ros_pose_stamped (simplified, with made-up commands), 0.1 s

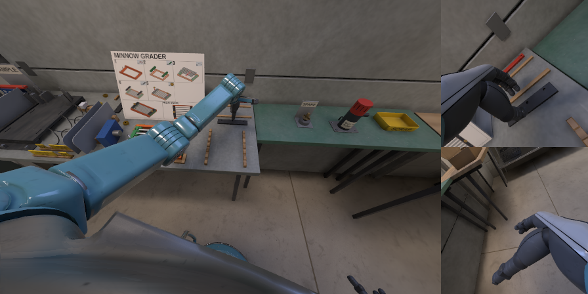R 212 -399 783, 84 22 -49, 0 -91 -42, 96, tips 15 -12 123, 21 106 124, 4 106 125. L 685 142 910, 0 -1 -100, -97 -25 0, 38, tips 15 -21 124, 24 -73 125, 6 -73 125. Base. Head 18 52. Camera 134 24 1369, 58 19 -79, 32 -95 0
right_pose: {position: {x: 0.2119, y: -0.3986, z: 0.7826}, orientation: {x: -0.856, y: 0.106, z: -0.470, w: 0.188}}
right_gripper: {position: 0.0960}
right_thumb: {thumb_x: 0.0150, thumb_y: -0.0120, thumb_z: 0.1231}
right_index: {index_x: 0.0212, index_y: 0.1056, index_z: 0.1243}
right_middle: {middle_x: 0.0040, middle_y: 0.1063, middle_z: 0.1253}
left_pose: {position: {x: 0.6854, y: 0.1424, z: 0.9100}, orientation: {x: 0.791, y: -0.612, z: 0.003, w: 0.001}}
left_gripper: {position: 0.0377}
left_thumb: {thumb_x: 0.0153, thumb_y: -0.0207, thumb_z: 0.1242}
left_index: {index_x: 0.0239, index_y: -0.0732, index_z: 0.1255}
left_middle: {middle_x: 0.0065, middle_y: -0.0735, middle_z: 0.1254}
base: {forward: 0.0000, left: 0.0000, turn_left: 0.000}
head: {pan: 0.323, tilt: 0.909}

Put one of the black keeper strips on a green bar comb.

left_pose: {position: {x: 0.6870, y: 0.1443, z: 0.8887}, orientation: {x: 0.788, y: -0.616, z: 0.000, w: -0.002}}
left_gripper: {position: 0.0378}
left_thumb: {thumb_x: 0.0154, thumb_y: -0.0206, thumb_z: 0.1242}
left_index: {index_x: 0.0238, index_y: -0.0731, index_z: 0.1255}
left_middle: {middle_x: 0.0063, middle_y: -0.0733, middle_z: 0.1254}
base: {forward: 0.0002, left: 0.0002, turn_left: 0.000}
head: {pan: 0.321, tilt: 0.909}
